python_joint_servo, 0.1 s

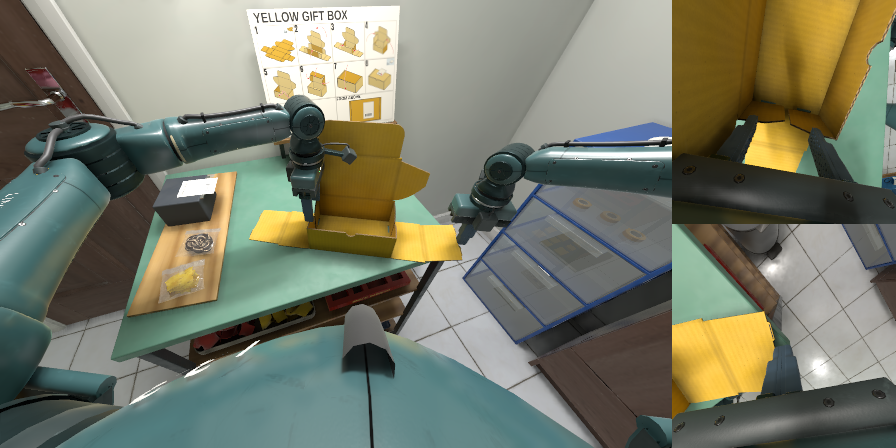R joints 105 46 -124 95 99 -67 46, 485 -267 789, 0 -1 -100, -5 -100 1, 0. L joints 88 27 -89 86 88 -90 -33, 504 105 848, 0 0 -100, -100 4 0, 65. Torso joints 289. Base. Head 6 47. Camera 107 7 1217, 68 7 -73, 10 -100 0
right.servo_j([1.833, 0.803, -2.162, 1.651, 1.727, -1.173, 0.809])
right.gripper.move(0.000)
left.servo_j([1.536, 0.474, -1.550, 1.508, 1.542, -1.575, -0.581])
left.gripper.move(0.065)
torso.move(0.289)
base.move(0.000, 0.000, 0.000)
head.move(0.100, 0.822)

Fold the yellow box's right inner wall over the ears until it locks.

right.servo_j([1.863, 0.814, -2.135, 1.663, 1.782, -1.181, 0.794])
right.gripper.move(0.005)
left.servo_j([1.519, 0.471, -1.560, 1.507, 1.536, -1.560, -0.582])
